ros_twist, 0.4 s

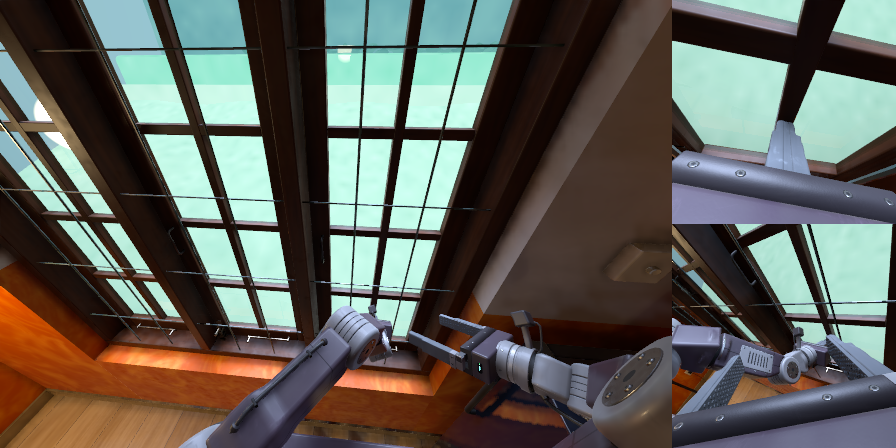R 351 -188 1193, 62 62 -48, 59 -77 -24, 110. L 586 -92 878, 79 -3 -61, -5 -100 -1, 0. Camera 34 6 1694, 82 8 -56, 9 -100 0

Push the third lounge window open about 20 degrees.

right_twist: {linear: {x: -0.001, y: 0.000, z: 0.000}, angular: {x: 0.00, y: 0.00, z: 0.00}}
right_gripper: {position: 0.110}
left_twist: {linear: {x: 0.043, y: 0.006, z: -0.001}, angular: {x: -0.02, y: -0.02, z: -0.02}}
left_gripper: {position: 0.000}
